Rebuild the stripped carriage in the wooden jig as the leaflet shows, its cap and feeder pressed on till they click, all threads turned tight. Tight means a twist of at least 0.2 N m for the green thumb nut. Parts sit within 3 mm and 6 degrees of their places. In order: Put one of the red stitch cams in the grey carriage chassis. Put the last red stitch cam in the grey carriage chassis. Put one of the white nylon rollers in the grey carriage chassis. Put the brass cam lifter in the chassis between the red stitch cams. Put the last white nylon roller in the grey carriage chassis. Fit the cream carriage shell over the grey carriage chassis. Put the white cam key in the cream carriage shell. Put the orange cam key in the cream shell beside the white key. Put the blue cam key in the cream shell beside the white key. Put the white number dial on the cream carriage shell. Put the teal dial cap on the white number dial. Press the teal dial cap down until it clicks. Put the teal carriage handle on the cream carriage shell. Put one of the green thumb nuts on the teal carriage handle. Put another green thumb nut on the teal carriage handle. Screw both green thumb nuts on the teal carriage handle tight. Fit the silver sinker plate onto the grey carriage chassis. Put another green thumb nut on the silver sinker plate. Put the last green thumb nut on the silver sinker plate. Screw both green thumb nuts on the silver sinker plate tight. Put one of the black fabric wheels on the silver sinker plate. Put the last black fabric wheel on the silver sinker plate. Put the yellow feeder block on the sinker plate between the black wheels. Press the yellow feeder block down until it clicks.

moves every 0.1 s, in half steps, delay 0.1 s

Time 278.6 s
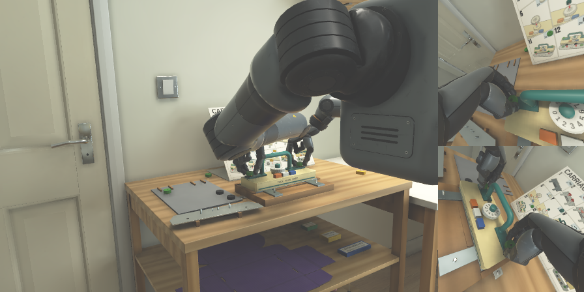C510 R568568537501600499410501543017t517531623i525564624m506564624r486543556e659524472 L523568513500600500588500453016t518470623i525438624m506437624r486457557e504525420

R497500499500544500500 L498500496499544498500
R498500501502542499500 L499500498499542498500
R498500501502542499500 L499500498500542500500
R498500501500544500500 L499500498500544500500t501472489i499515495
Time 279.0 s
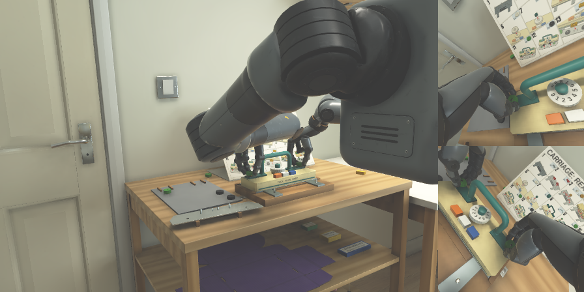C510 R568568537500600499428501569017t516531623i525564624m506564624r486543556e660527469 L523568513500600500569500428016t519470623i525438624m506436624r486457557e496525416

R498500501500544500500 L499500498500544500500
R498500501502534499500 L498500496500534500500
R498500501502518499500 L496500497500518500500e483488493
L497500499
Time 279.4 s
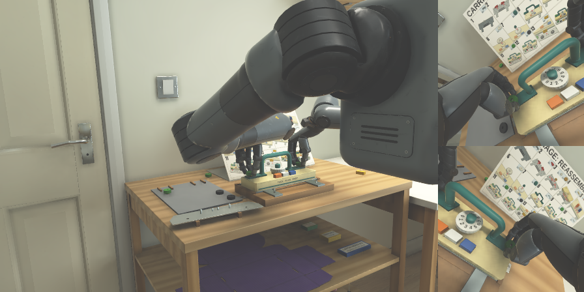C510 R568568537500600499451501587017t516531623i525563624m506564624r486543556e657531468 L523567513500600500545500411016t518469623i525438625m506436624r486457557e490524411

hold
hold
R498500501500518500500 L497500499500518500500
R498500501500536500500 L497500499500536500500
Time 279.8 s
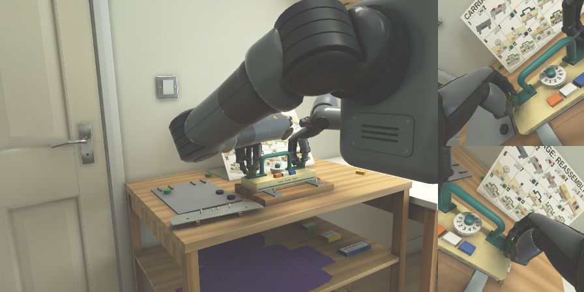C510 R568568537500600499454501589017t516531623i525564624m506564624r486543556e656531468 L523567513500600500543500410016t518470623i525438625m506436624r486457557e489523411

R498500501502542499500 L497500499500542500500t500472488m500515493
R498500501502542499500 L497500499500542500500
R500500500502542499500 L497500499498542501500
R501500502502542499500 L497500499498542501500
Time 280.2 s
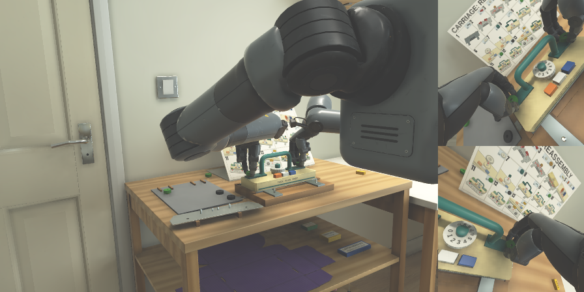C510 R568568538500600500481500598017t516531623i525564624m506564624r486543556e651534468 L523567513500600500515500401016t517470623i525438624m506436624r486457557e485522408

R501500502500544500500t505524491i499491497m500487494 L496500500500542500500
R501500502500544500500t504519494i500493498m500489496 L495500498500542500500
R500500500500542500500t504518494i500494498m500490496 L496500500500544500500
R500500500501538497500t503520494i499493498 L496500500500540500500
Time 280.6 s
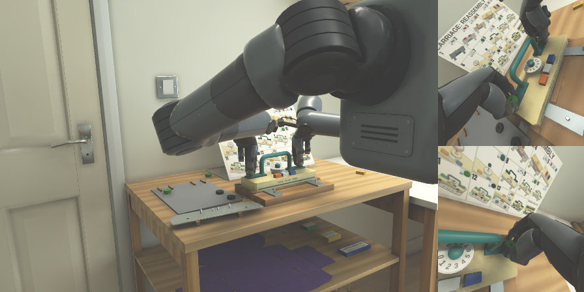C510 R568568538499600500513500599017t517531623i525564624m506564624r486543556e643537468 L523567513500600500484500401016t517470623i525438624m506436624r486457557e481519407

R500500500501524497500t502518494 L496498500500524500500
hold
R500500500500502500500 L496498500500502500500
Rt502520493
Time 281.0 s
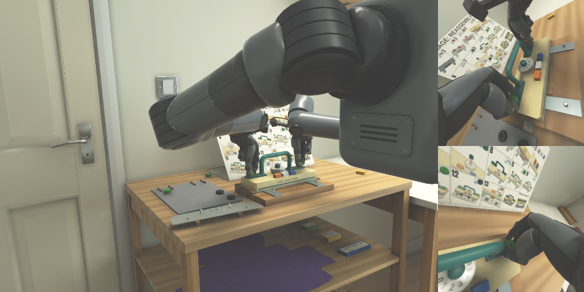C510 R568568538500600500531500595017t518531623i525564624m506564624r486543556e638538469 L523567513500600500465500406016t517470623i525438624m506436624r486457557e480516407

Rt502523492i499491497m500488495
Rt502518494i499492498m500490496 Lt501478492i499511496m500512495
Rt501506499i500497500m500497499 Lt500492498i500504499m500504499
R502500499500502500500t500499500i500501500m500501500 L496500502500502500500t500501500i500499500m500499500
Rt500499500i500502500m500501500 Lt500501500i500499500m500499500
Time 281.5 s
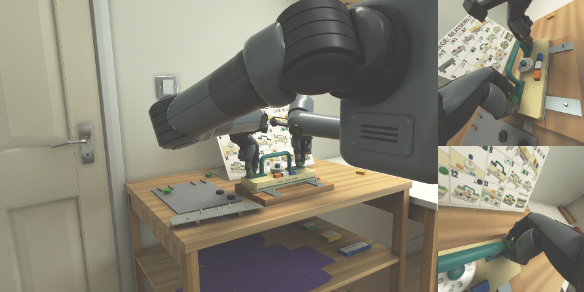C510 R568567538500600500532500595019t518529623i525565624m506565624r486543556e637538469 L523567513500600500464500407018t517471623i525437625m506435625r486457557e480516407

R500500500500492500500m500501500 L497500499500492500500t500501500i500499500m500498500e496492502
R500502500500456500500 L500502500500456500500t499501500i500498500m500498500
R499502498500420500500e576480500 L500502500500420500500t499502500
R501502497498402501500i500498500 L504504500500404500500i500500499
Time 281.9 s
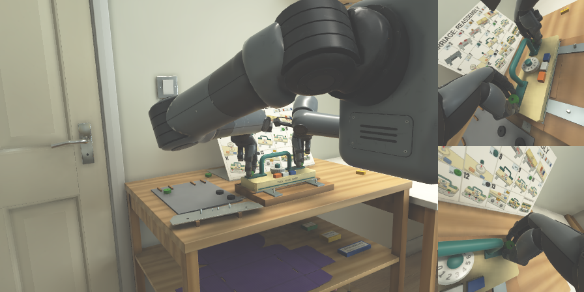C510 R568567538500600500511500599022t518528623i525566624m506566624r486543556e641538468 L523567513500600500485500401023t517473623i525434625m506433625r486457557e481517407

R504504498498396501500 L504502503500398500500m500501499
R502504499498394501500t500501499 L501504502503394501500e559520542
R499502498498394501500 L499504503503394501500
R499500498497396504500 L499502503501398502500
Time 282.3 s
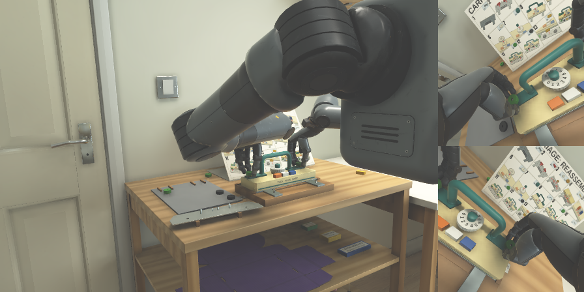C510 R568568538501600500447501585021t518528623i525566624m506566624r486543556e656531468 L523567513501600500550499413024t516474623i525434624m506433624r486457557e490523412

R500500500497402504500t499500500m500499500r500498507 L500502500501402502500t501498500m500500501r500502507
R502500499499432503500t499513497i499490498m500494498r500498509 L502500499501430502500t501495500i500503501m500504501r500502510e563490540
R500500496499466503500t501525492i499483495m500489495r500499505 L504502498498468501500t501499500
R498500492498486501500t502531489i498478494m500488495r500501498 L498500496498490501500i500504500m500505500
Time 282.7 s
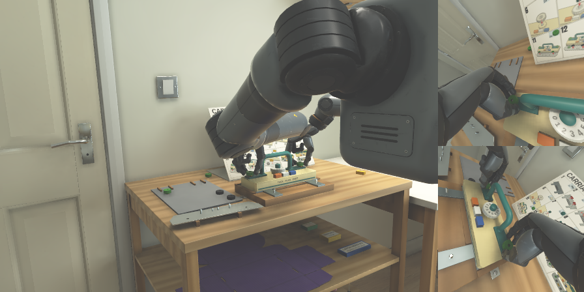C510 R568567539500600501405500532024t518527623i526572626m506562623r487541563e658522473 L523568513500600500594500465021t516473624i525436625m506435625r487460564e506524422

Rr500500497 L498500496500496500500t501497499i500502499m500502499
Ri498476493r500500497 Lt501483496i499507498m500507497r500500499
Rm500497499r500501497 Lt503472491i499512496m500511495r500500497
R491500487t506527489i498475492m500496499r500501497 L500500496t504468488i499514495m500514493
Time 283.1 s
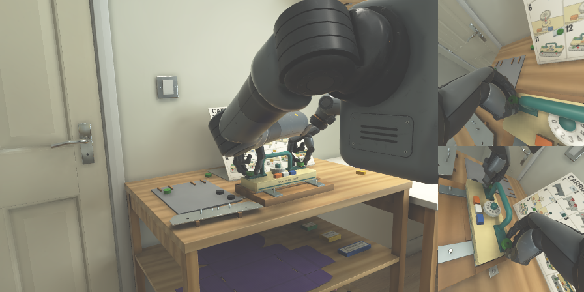C510 R569567539500600501405500530015t515532622i526572626m506555620r487541560e658522473 L523568513500600500595500468019t517473623i525438624m506437625r487459566e508524423

R487500484t508525490i498475492m500496499 Lt504470488i499514495m500515493r500500497
Lt503472489r500500497
R488500481497510499500t508524490i498478493m500497499r500501499 L498500496500514500500t503477492i499511496m500512495
R487500479497528499500t508523491m500498500 L498500496500532500500t503474491i499512496m500514494r500500497
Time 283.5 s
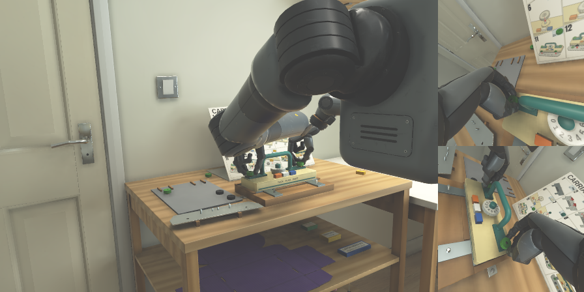C510 R569568540500600501405500530006t512537621i525567625m506551619r487542557e658522473 L523568514500600500595500468016t516470623i525438624m506437625r487459562e508524423

R487500479498538501500t508520492i498481494m500499500 L498500496500542500500t504471489i499513495m500515493
R488500481498540501500t509517493i499484495m500500501 L498500496500544500500t504470488i499514495m500516493r500499497
R488500481498540501500t509516495i499484496m500499501 L498500496502542499500
R489500483498542501500t509514496i499486496 L498500496502542499500r500499498
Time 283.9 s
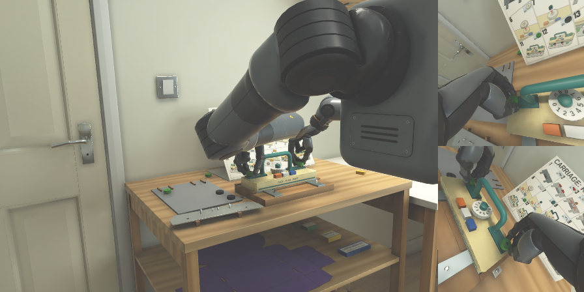C510 R569568540500600501418500557002t509539621i525563625m506552620r486543557e660524471 L523568514500600499580500440016t517471623i525439624m506437625r487459558e501525419

R487500484498542501500t509512497i499487496m500500501 L498500496500544500500r500499499
R487502484498542501500t509509499i499489497m500501501 L498500496500544500500e461486481
R486502485498542501500t509505499i499492497m500503501 L498500496499542498500
R486500485500542500500t509503500i499493498m500504501 L498500496499542498500t503473490i499512496m500514494r500499499
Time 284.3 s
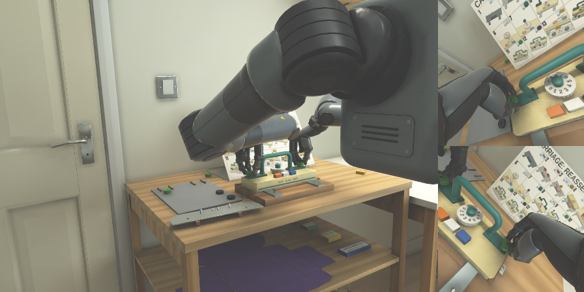C510 R570567539500600500440500580004t508538622i525562625m506553622r486543557e659528469 L523568513500600500557500418016t517470623i525439624m506437625r486458557e493524414

R486500485500528500500t509501500i499494498m500504501 L499500498502528499500t502478493i499510497m500512495
Rr500499501 L499500498502510499500t502479493i499509497
R485502488t509504500r500499502 Lt502475491i499511496m500513494
Rt509508499i499492498m500499500 Lt502478493i499510497m500512495
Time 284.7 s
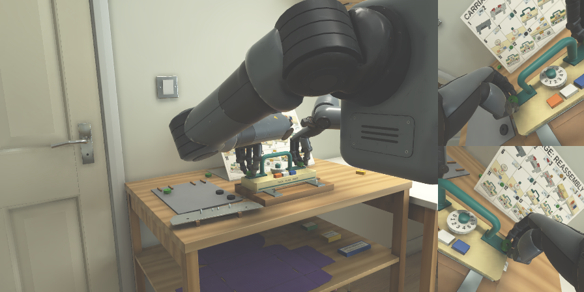C510 R570567539501600500454500589010t509533622i525563625m506557623r487542557e657530468 L523567513500600500543500410017t517471623i525439624m506437625r486457556e489523412

Rt508511498i499491498m500498500 Lt502480493i499509497m500511495
R485502488499500503500t507508498i499494498m500500499r500500501 L496500497500502500500t501492498i500504499m500505498
R485502488499502503500t506501500i500499499m500506501r500499504 Lt500501500i500499500m500499500
Rt508494501i500504499m500511502r500499505 Lt500501500i500499500
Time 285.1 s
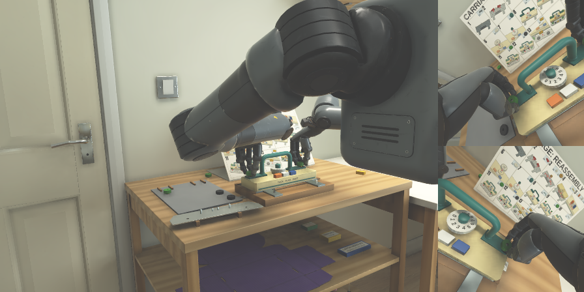C510 R570567539501600500455500589010t509534622i525563625m506556623r487542559e657531468 L523567513500600500542500409018t517472623i525438625m506436625r486457556e489523411

R486502489498494501500t508493501i500504499r500500506 L499502498500496500500t500501500i500499500m500498500
R489502492498462501500t507495500i500503499r500499505 L497502499500464500500t500501500i500498500m500498500
R496504497498424501500t506499500i500502500m500502500r500499503 L496502502502424499500t500502500m500498500
R503504501498404501500 L499502503502404499500t500502500i500499500e575504550
